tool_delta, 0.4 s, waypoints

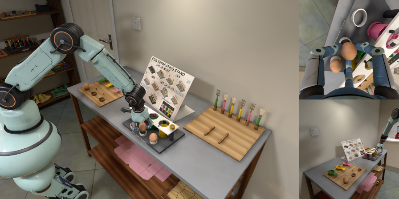R -55 701 795, 8 96 26, 73 -24 65, 39, tips 0 -29 146, 23 13 146, -23 13 146. Base. Camera 1596, -1 55 83, 100 2 0

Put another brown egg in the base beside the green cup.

R499497514501499501486t500507498i493495497m507496497 B500500500
